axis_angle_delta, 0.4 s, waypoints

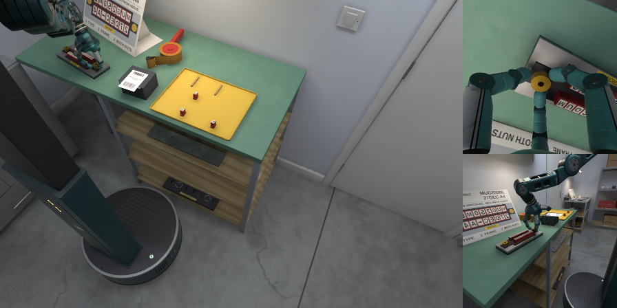R 424 309 943, 0 0 -100, 21 98 -1, 31, tips 0 -24 151, 20 12 151, -21 12 151. Base. Camera -304 -685 1836, 53 21 -82, 43 -90 5

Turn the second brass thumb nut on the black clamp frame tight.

position: 0.1 0.1 0.0; rotation: 0.02 -0.01 1.00 32.7; gripper: 3.6; thumb: 0.0 -0.3 0.1; index: 0.2 0.1 0.1; middle: -0.2 0.1 0.1
base: 0.0 0.0 0.0
